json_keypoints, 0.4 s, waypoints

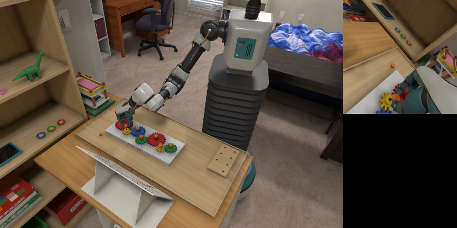R 458 -504 94, 0 0 -100, 3 -100 0, 5, tips 15 31 124, 16 58 126, 6 45 64, -10 42 56, -22 42 51. Base. Camera 1215 -57 886, -73 -20 -65, -28 96 1
{"arm": {"points": [458.3, -504.3, 213.6, 457.7, -491.6, 93.6, 458.5, -517.0, 93.6], "thumb": [15.1, 31.1, 124.3], "index": [15.9, 58.4, 126.0], "middle": [6.4, 44.6, 63.9], "ring": [-9.7, 41.7, 56.4], "little": [-21.8, 41.5, 51.2]}, "base": [0.0, 0.0, 0.000]}

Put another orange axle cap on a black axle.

{"arm": {"points": [458.2, -504.3, 199.6, 457.8, -494.3, 79.6, 458.4, -514.3, 79.6], "thumb": [16.8, 43.5, 120.8], "index": [17.6, 47.3, 122.4], "middle": [6.4, 44.8, 63.5], "ring": [-10.8, 43.7, 55.4], "little": [-21.5, 41.7, 50.8]}, "base": [-0.6, 0.3, 0.000]}
